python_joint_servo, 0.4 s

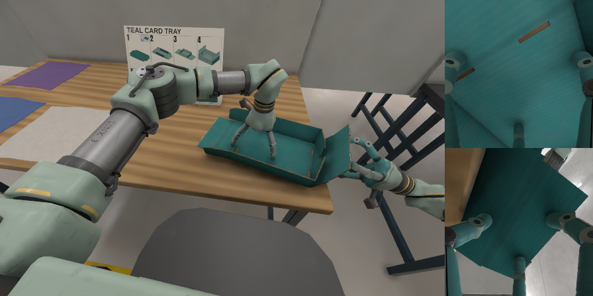R joints 55 66 -86 82 -6 84 27, 479 -272 874, 24 94 23, -6 -22 97, 80, tips 0 -48 147, 42 24 147, -41 25 146. L joints 91 5 -95 71 -120 103 19, 548 -28 814, 0 0 -100, 97 -26 0, 142, tips 0 82 147, 71 -41 146, -71 -41 146. Torso joints 240. Base. Head 10 48. Camera 100 11 1274, 65 12 -75, 18 -98 0
right.servo_j([0.958, 1.153, -1.507, 1.424, -0.100, 1.458, 0.466])
right.gripper.move(0.080)
right.move_thumb(0.000, -0.048, 0.147)
right.move_index(0.042, 0.024, 0.147)
right.move_middle(-0.041, 0.025, 0.146)
left.servo_j([1.592, 0.082, -1.655, 1.243, -2.092, 1.805, 0.335])
left.gripper.move(0.142)
left.move_thumb(0.000, 0.082, 0.147)
left.move_index(0.071, -0.041, 0.146)
left.move_middle(-0.071, -0.041, 0.146)
torso.move(0.240)
base.move(0.000, 0.000, 0.000)
head.move(0.182, 0.844)

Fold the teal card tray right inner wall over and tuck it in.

right.servo_j([1.157, 1.226, -1.575, 1.604, -0.211, 1.119, 0.806])
right.gripper.move(0.081)
right.move_middle(-0.042, 0.025, 0.147)
left.servo_j([1.573, 0.085, -1.659, 1.243, -2.099, 1.789, 0.337])
left.gripper.move(0.133)
left.move_thumb(0.000, 0.079, 0.148)
left.move_index(0.064, -0.035, 0.150)
left.move_middle(-0.064, -0.038, 0.149)
